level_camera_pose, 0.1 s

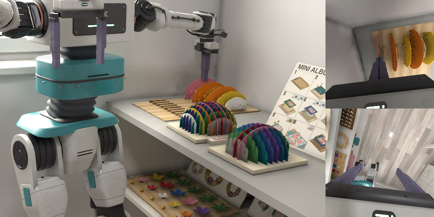R -213 247 1432, 0 100 0, -74 0 -67, 128. L 211 468 2439, 0 100 1, 48 1 -88, 1. Base. Camera 573, 1 25 97, 100 -4 0
R447562608500600500426500433128 L553617860500600501548501412001 B500500500

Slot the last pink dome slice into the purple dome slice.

R446562608 L551617861500600500549500413000 B500500492
